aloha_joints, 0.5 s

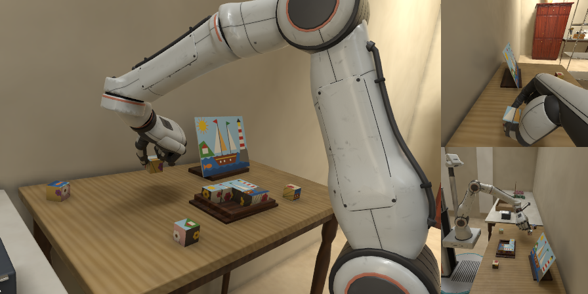R joints -12 17 101 -80 74 131, 711 -61 104, 56 -15 -82, -16 -99 7, 18, tips 21 40 176, 22 95 178, 9 64 89, -14 60 80, -31 59 72. Torso joints 335. Base. Camera -23 416 349, 69 -70 -21, -69 -71 11
[-0.212, 0.295, 1.759, -1.404, 1.293, 2.288, 0.13, 0.021, 0.040, 0.176, 0.022, 0.095, 0.178, 0.009, 0.064, 0.089, -0.014, 0.060, 0.080, -0.031, 0.059, 0.072, 0.335, 0.000, 0.000, 0.000]

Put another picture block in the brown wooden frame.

[-0.103, 0.050, 2.075, -1.470, 0.874, 2.310, 0.02, 0.023, 0.061, 0.170, 0.025, 0.074, 0.172, 0.009, 0.064, 0.088, -0.015, 0.061, 0.080, -0.030, 0.059, 0.073, 0.335, 0.000, 0.000, 0.000]
